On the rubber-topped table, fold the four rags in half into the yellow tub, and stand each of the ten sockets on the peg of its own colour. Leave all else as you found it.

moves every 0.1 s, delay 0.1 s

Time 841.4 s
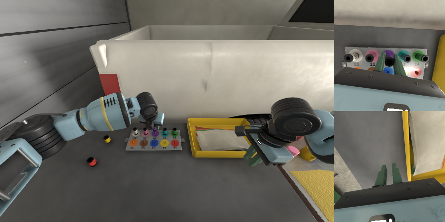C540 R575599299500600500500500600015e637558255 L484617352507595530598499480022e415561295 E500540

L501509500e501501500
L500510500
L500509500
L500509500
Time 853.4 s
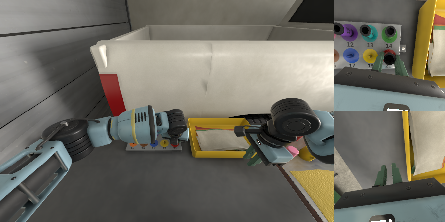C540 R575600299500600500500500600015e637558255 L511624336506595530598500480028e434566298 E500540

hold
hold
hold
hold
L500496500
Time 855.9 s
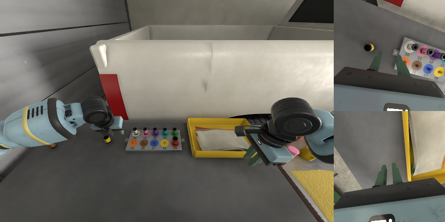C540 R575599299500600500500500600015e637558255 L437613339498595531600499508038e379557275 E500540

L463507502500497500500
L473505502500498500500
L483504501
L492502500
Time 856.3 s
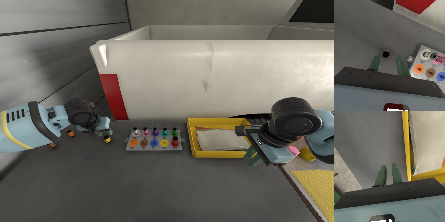C540 R575599299500600500500500600015e637558255 L424615340497595531599499512038e372557267 E500540

hold
hold
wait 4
L500502500
L501504500
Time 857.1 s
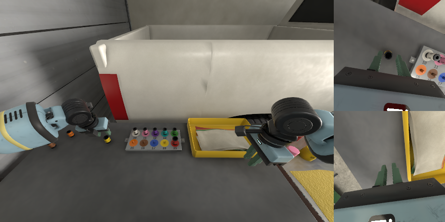C540 R575599299500600500500500600015e637558255 L422615340497595531599499512038e371557266 E500540

L501507500
L500510500
L500513500500499500500
L500515500
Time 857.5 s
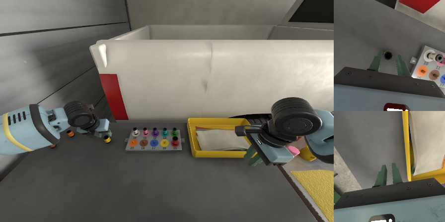C540 R575599299500600500500500600015e637558255 L422618340497595531599499512038e372558266 E500540

L500516500
L500515500
L500511500
L500507500
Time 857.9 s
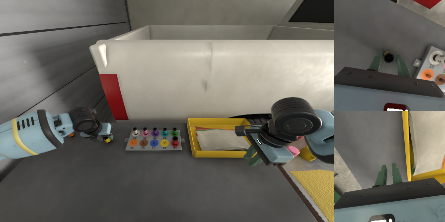C540 R575599299500600500500500600015e637558255 L422625340497595531599499513038e372561267 E500540

hold
hold
hold
hold
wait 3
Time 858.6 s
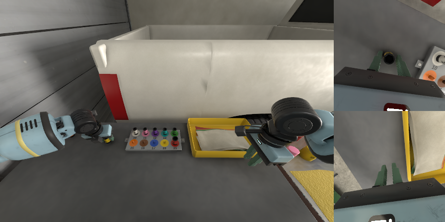C540 R575599299500600500500500600015e637558255 L422627340497595531599499513038e373561267 E500540

L500501500500500500492
hold
L500500500500500500492
L500500500500500500492
L501500500500500500492
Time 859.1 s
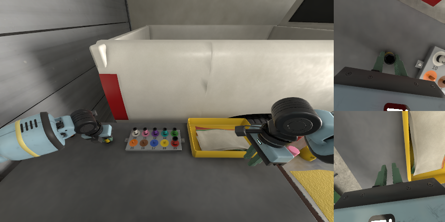C540 R575599299500600500500500600015e637558255 L422627340497595531599499513027e373562267 E500540

hold
L500500500500500500492
hold
hold
L500495500e500494501
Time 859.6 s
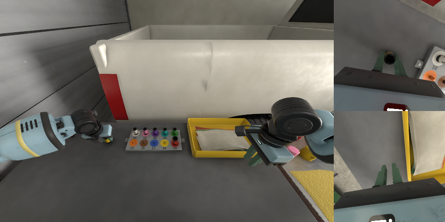C540 R575599299500600500500500600015e637558255 L422627340497595531599499513026e373562267 E500540

L500489500
L500479500
L501472499
L505467500500501500500
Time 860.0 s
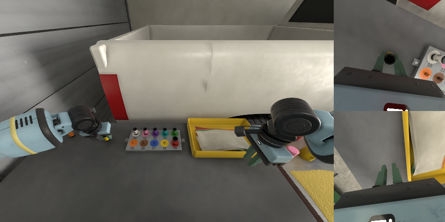C540 R575600299500600500500500600015e637558255 L422623340497595531599499513026e372559267 E500540

L512469499
L529480498500503501500
L545491498500505501500e519498523
L552497498500506500500e524500526
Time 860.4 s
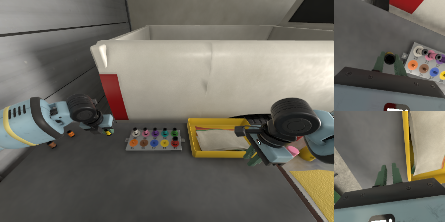C540 R575600299500600500500500600015e637558255 L431610339497595531600500509026e374556270 E500540

L553499497500506499500e528503526
L553500497500506500500e531504526
L553500497500506500500e534502526
L553499497500506500500e535501524
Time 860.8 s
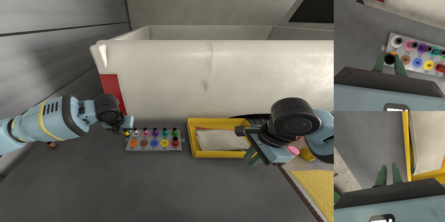C540 R575599299500600500500500600015e637558255 L455610338500595531600500500026e386557281 E500540

L553499497500506500500e537502522
L553500497500506499500e539503520
L553500496500506499500e540502518
L553501496500506500500e542502516
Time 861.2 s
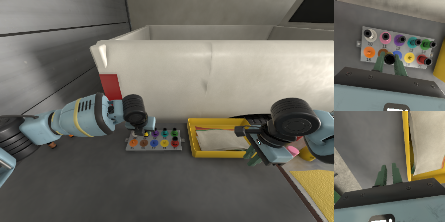C540 R575600299500600500500500600015e637558255 L478610337503595530600500491026e402558291 E500540

L550502497500506500500e541502513
L536509498500505500500
L520515499
L508514499
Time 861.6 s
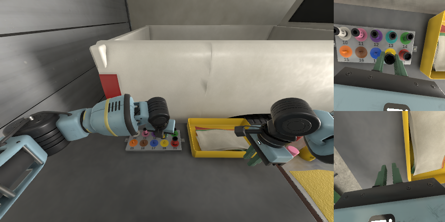C540 R575600299500600500500500600015e636558255 L496613336505595530599500483026e419559297 E500540

L502509500501500499500
hold
hold
hold
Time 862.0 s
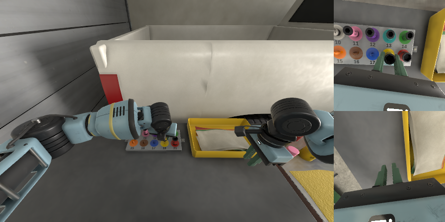C540 R575600299500600500500500600015e637558255 L498616336506595531599499483026e421562297 E500540

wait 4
L500502500
L500505500
L500508499
L500509499
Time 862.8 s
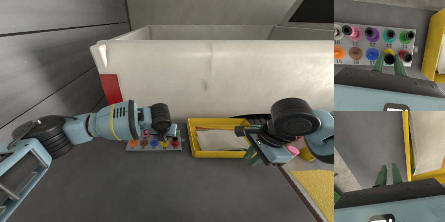C540 R575600299500600500500500600015e637558255 L498618336506595531599500483026e421562297 E500540

L500510500
L500510500
L500508500
L500507500
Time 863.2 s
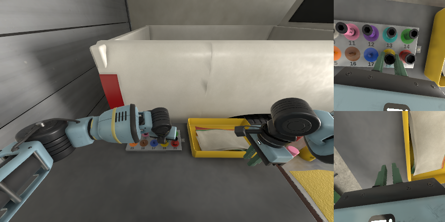C540 R575600299500600500500500600015e637558255 L498622335506595531599500483026e421565296 E500540

L500505500
L500504500
hold
hold
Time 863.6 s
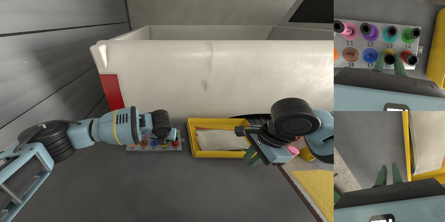C540 R575600299500600500500500600015e637558255 L498624335506595531599499483026e421566296 E500540

L500501500500500500510
hold
L500500500
hold
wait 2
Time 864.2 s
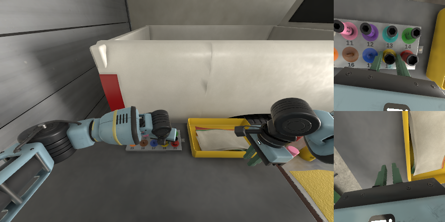C540 R575600299500600500500500600015e637558255 L498624335506595531599499483036e421566296 E500540

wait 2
L500496500
L500491500
L500482500e500488503
L498476500e498484503
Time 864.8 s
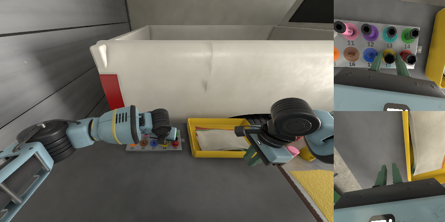C540 R575600299500600500500500600015e637558255 L498622335506595531599499483036e421565296 E500540

L488475500500498500500
L476479499499496500500
L461489499499494500500
L451496500500493500500
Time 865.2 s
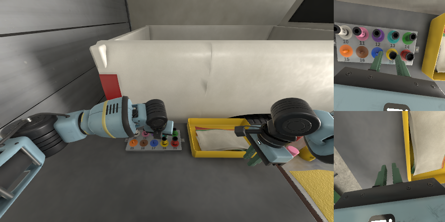C540 R575600299500600500500500600015e637558255 L492612335505595531599499486036e416559296 E500540

L447500500500492500500e458497484
L447500499500492500500e459495482
L446500499500492501500e460496479
L446500499500492501500e462497476
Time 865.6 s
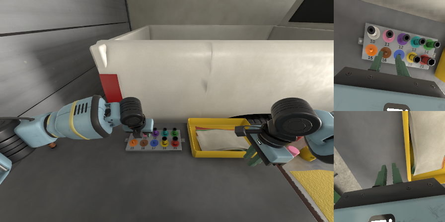C540 R575599299500600500500500600015e637558255 L470611335502595531600499498036e398558289 E500540

L446500499500492500500e464497474
L447500499500492500500e466497473
L447500499499492500500e468495472
L447500499499492500500
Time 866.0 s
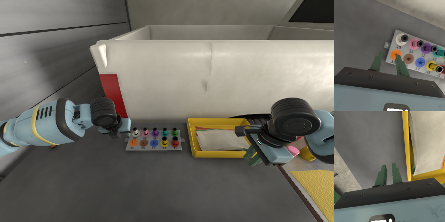C540 R575600299500600500500500600015e637558255 L446611334497595531599499510036e382557278 E500540

L446500499500493500500
L446500499500493500500
L446500499500492501500
L447500499500492501500
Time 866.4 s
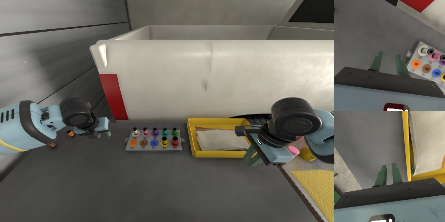C540 R575599299500600500500500600015e637558255 L422611334494595530598499521036e370555264 E500540

L447501499500492500500e484493474
L447502498500492500500
L450502499500493500500
L453503499500494500500
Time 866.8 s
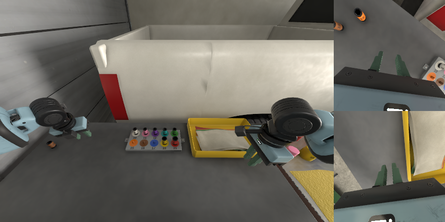C540 R575599299500600500500500600015e637558255 L399611333490595529594500533036e363553253 E500540

L453504499500494500500
L454506499500495500500
L454506499500495500500
L454505499500495500500
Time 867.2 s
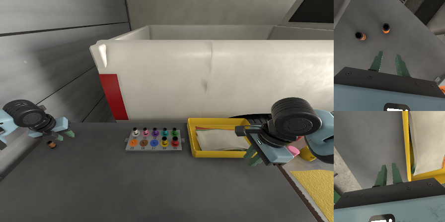C540 R575599299500600500500500600015e637558255 L378613333488595528591499541036e359552245 E500540

L456505499500495500500
L461505499500495500500
L471504499500496501500e499497498
L482502500500498501500
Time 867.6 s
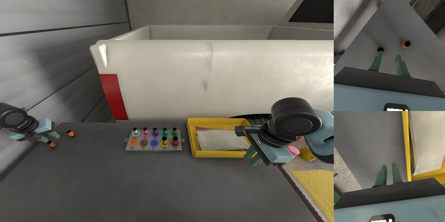C540 R575599299500600500500500600015e637558255 L361615333486595527588499547036e358552242 E500540

L491500500
hold
hold
hold
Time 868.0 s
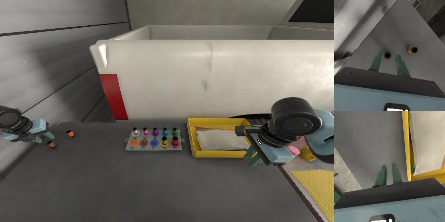C540 R575599299500600500500500600015e637558255 L354616332485595527587500550036e358552242 E500540

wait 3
L500501500
L499504500
L499507500
L499510499
L499513499
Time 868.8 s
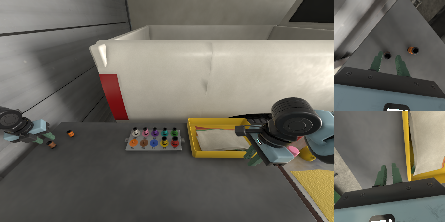C540 R575599299500600500500500600015e637558255 L353617332485595527587500550036e358552242 E500540

L499515500
L500516500
L500516500
L500512500
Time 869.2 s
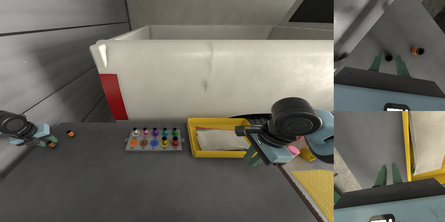C540 R575599299500600500500500600015e637558255 L353624332485595527587500550036e359554242 E500540

L500508500
hold
hold
hold
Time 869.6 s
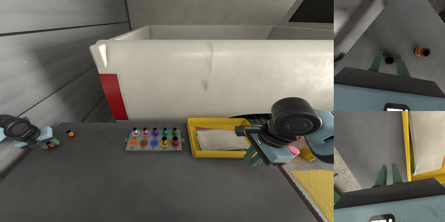C540 R575599299500600500500500600015e637558255 L353627332485595527587500550036e359555243 E500540

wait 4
L500500500500500500492
hold
L500500500500500500492
L500500500500500500492
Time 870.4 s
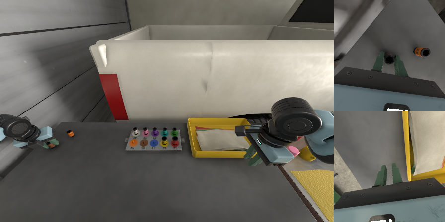C540 R575599299500600500500500600015e637558255 L353627332485595527587500550028e359555243 E500540

L500500500500500500492
hold
hold
L500500500500500500492
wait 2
L500496500
L500490500
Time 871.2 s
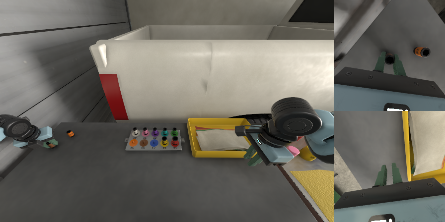C540 R575599299500600500500500600015e637558255 L353627332485595527587500550022e359555243 E500540

L501480500
L501473500
L503469500
L509470500
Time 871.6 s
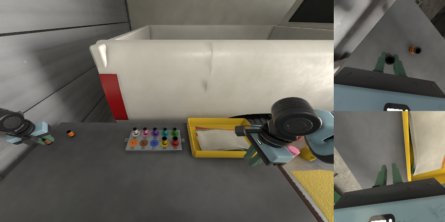C540 R575599299500600500500500600015e637558255 L353618332485595527587500550022e358553242 E500540

L525479501500503500500
L542489502500507500500
L550496502500508500500e503499509
L551499502500508500500e504497512
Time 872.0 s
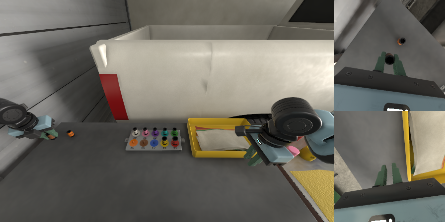C540 R575599299500600500500500600015e637558255 L367610333487595528590500544022e358551242 E500540

L551500502500508500500e505500514
L551500501500508500500
L551500502500508500500
L551500502500508499500
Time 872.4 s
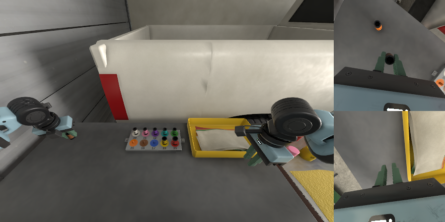C540 R575599299500600500500500600015e637558255 L390610333490595530595500533022e360551248 E500540

L551500502500508499500
L551500502500508500500
L552500502500508500500e516502527
L551500501500508500500e518500528
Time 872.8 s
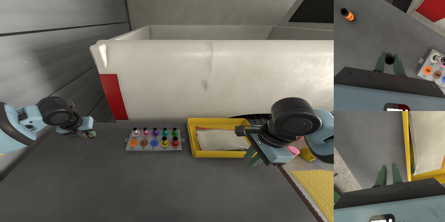C540 R575599299500600500500500600015e637558255 L412610334494595530598500521022e365554257 E500540

L551499502500508500500
L551500502500508500500
L551500502500507500500
L551500501500507499500
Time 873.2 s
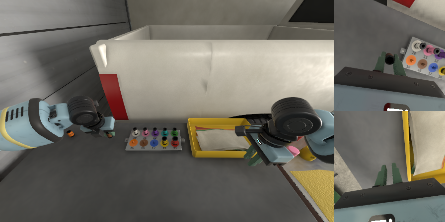C540 R575599299500600500500500600015e637558255 L435610335497595531600500509022e374555270 E500540

L551499501500508499500e528502526
L551500501500508500500e532500527
L552501502500508500500e535502526
L549503501500508500500e534504522
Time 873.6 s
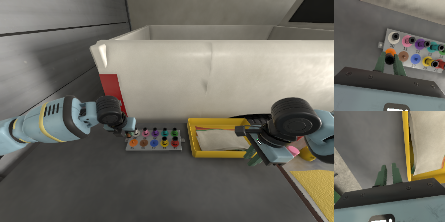C540 R575599299500600500500500600015e637558255 L458610335501595530600500497022e387556282 E500540

L534508501500506500500
L517514500
L506514500
L501510500
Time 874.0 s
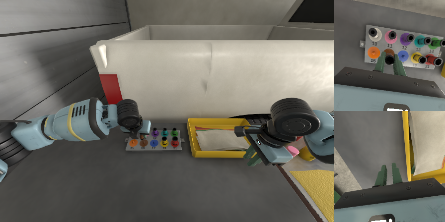C540 R575600299500600500500500600015e637558255 L470615336503595530600500490022e398559289 E500540

hold
L500501500
hold
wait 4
L500502500
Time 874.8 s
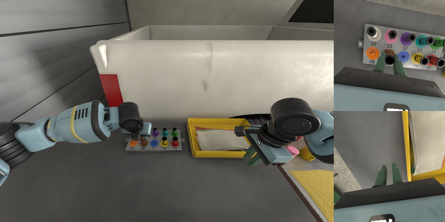C540 R575600299500600500500500600015e637558255 L470617336503595530600500490022e398561289 E500540

L501504499
L501507499
L501509499
L501509500
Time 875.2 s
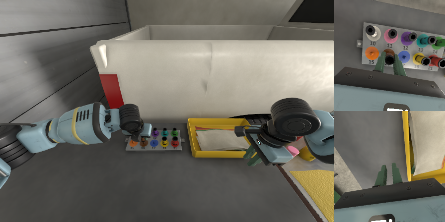C540 R575600299500600500500500600015e637558255 L471619336503595530600500490022e398562288 E500540

L500508500
L500508500
L500507500
L500505500
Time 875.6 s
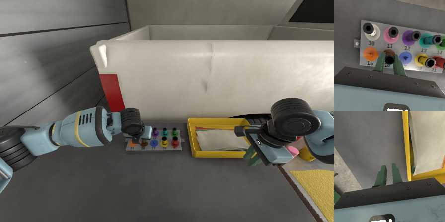C540 R575600299500600500500500600015e637558255 L471623336503595530600500490022e399564288 E500540

L500503500
L500502500
hold
hold
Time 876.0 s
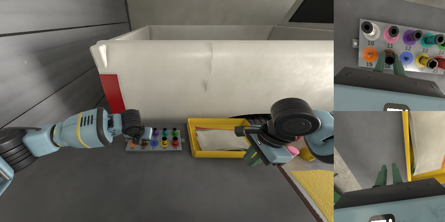C540 R575600299500600500500500600015e637558255 L471624336503595530600500490022e399565288 E500540

hold
L500500500500500500510
hold
hold
hold
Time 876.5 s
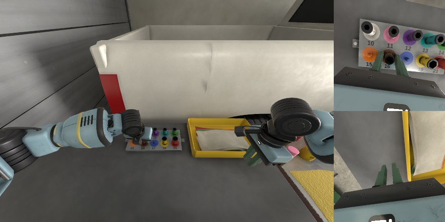C540 R575600299500600500500500600015e637558255 L471624336503595530600500490032e399565288 E500540

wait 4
L500496500
L500491500
L500483500e498489502
L498477500e497486502
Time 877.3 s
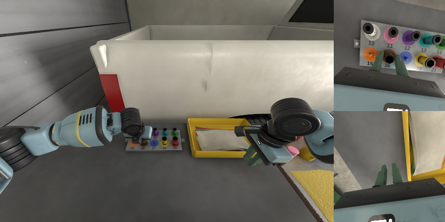C540 R575600299500600500500500600015e637558255 L471622336503595530600500490032e399564288 E500540

L490476501500499500500e491487498
L479479503500497500500e484488493
L465487505500494500500
L454496506500493500500
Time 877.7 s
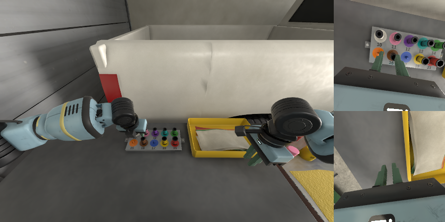C540 R575599299500600500500500600015e637558255 L464611337502595531600500494032e395558287 E500540

L448500506500492500500
L448500506500492500500
L449500506500492500500e475495478
L448500507500492500500e477493478
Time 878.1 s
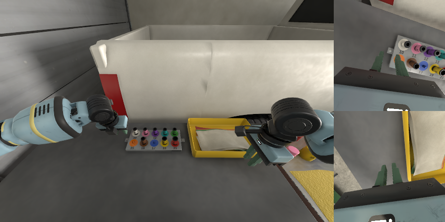C540 R575599299500600500500500600015e637558255 L442611339499595531600499506032e382557278 E500540

L448499507500493500500e479495478
L449500506500493500500e482497480
L449500507500492500500e484497481
L449500507500492500500e486497482
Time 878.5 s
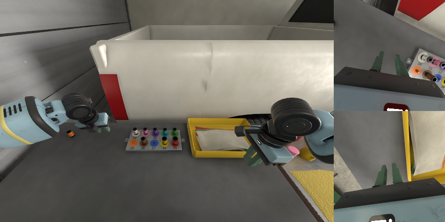C540 R575599299500600500500500600015e637558255 L419611342495595531599499517032e373555268 E500540

L448500506500492500500e488497483
L449502506500492500500e491497487
L452504506500493500500
L455505506500494501500
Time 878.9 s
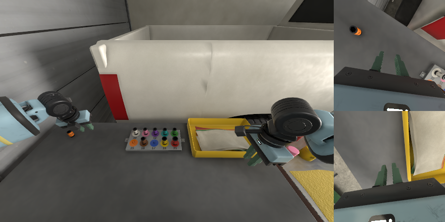C540 R575599299500600500500500600015e637558255 L397612345492595529596499529032e367554261 E500540

L455505506500495501500
L456506505500495500500
L458506505500495500500
L462506505500495500500
